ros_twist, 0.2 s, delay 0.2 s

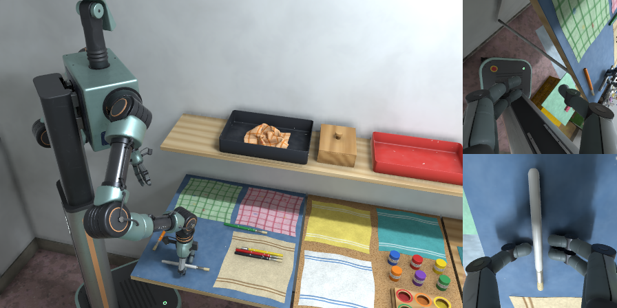R 162 -381 779, 0 0 -100, 66 75 1, 22, tips 0 -20 129, 12 19 130, -12 19 130. L 186 92 834, 14 -54 -83, 1 -84 55, 59, tips 0 39 146, 12 -38 146, -12 -38 146. Base. Camera -216 -1330 1975, 42 71 -56, 87 -49 2

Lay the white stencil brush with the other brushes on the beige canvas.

right_twist: {linear: {x: -0.001, y: -0.002, z: -0.002}, angular: {x: 0.00, y: 0.00, z: 0.00}}
right_gripper: {position: 0.015}
right_thumb: {thumb_x: 0.000, thumb_y: 0.019, thumb_z: -0.002}
right_index: {index_x: 0.000, index_y: -0.024, index_z: -0.003}
right_middle: {middle_x: 0.000, middle_y: -0.023, middle_z: -0.002}
left_twist: {linear: {x: 0.000, y: 0.000, z: 0.000}, angular: {x: 0.00, y: 0.00, z: 0.00}}
left_gripper: {position: 0.059}
left_thumb: {thumb_x: 0.000, thumb_y: 0.000, thumb_z: 0.000}
left_index: {index_x: 0.000, index_y: 0.000, index_z: 0.000}
left_middle: {middle_x: 0.000, middle_y: 0.000, middle_z: 0.000}
cmd_vel: {linear: {x: 0.000, y: 0.000}, angular: {z: 0.00}}
